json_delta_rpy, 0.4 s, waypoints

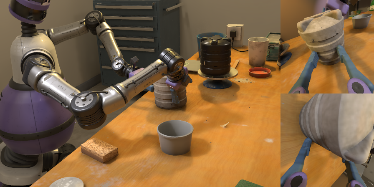R 570 -394 80, 40 52 -76, 70 36 62, 86. L 508 -272 69, 50 -84 -21, -86 -51 0, 55. Camera 79 -1527 577, 25 89 -38, 95 -30 -6

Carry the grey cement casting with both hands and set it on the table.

{"right": {"position": {"x": 0.4, "y": 6.8, "z": -6.9}, "rotation": {"roll": -0.6, "pitch": -0.3, "yaw": 2.5}, "grip": 1.00}, "left": {"position": {"x": -2.4, "y": 3.0, "z": -2.6}, "rotation": {"roll": -0.1, "pitch": 0.0, "yaw": -0.6}, "grip": 0.70}}
